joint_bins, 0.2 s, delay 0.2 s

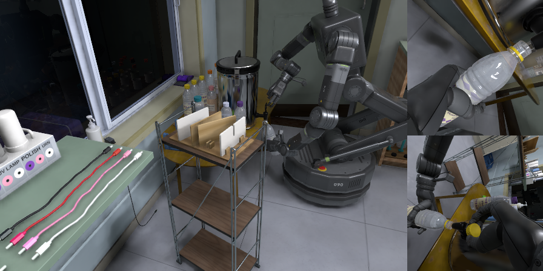R joints 58 26 -91 130 1 -76 18, 368 27 579, 47 -15 -87, 30 96 0, 23, tips 15 28 124, 24 64 125, 6 66 125, -10 43 56, -22 42 51. L joints 29 24 -72 52 6 39 117, 348 19 353, -17 -98 -11, -93 12 34, 27, tips 17 -22 124, 24 -74 128, 5 -54 117, -13 -56 118, -28 -91 108. Torso joints 97. Base. Camera 519 1562 1278, 14 -85 -51, -99 -12 -6

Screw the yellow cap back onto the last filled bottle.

129 124 128 135 131 118 125 21 128 126 129 128 128 128 128 128 128 128 128 128 128 128 128 123 131 130 133 129 128 124 30 128 128 128 128 128 128 128 128 128 128 128 128 128 128 128 128 128 128 128
